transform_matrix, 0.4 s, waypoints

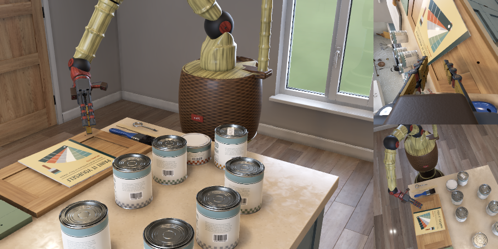R 682 -156 86, 51 64 -58, -35 -46 -82, 40. Camera 1634 920 677, -76 -52 -39, -56 83 0
matrix: 0.788 -0.351 0.505 0.682 -0.615 -0.456 0.643 -0.156 0.005 -0.818 -0.575 0.086; gripper: 0.040

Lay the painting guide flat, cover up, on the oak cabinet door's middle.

matrix: 0.794 -0.358 0.491 0.662 -0.608 -0.464 0.645 -0.165 -0.003 -0.810 -0.586 0.163
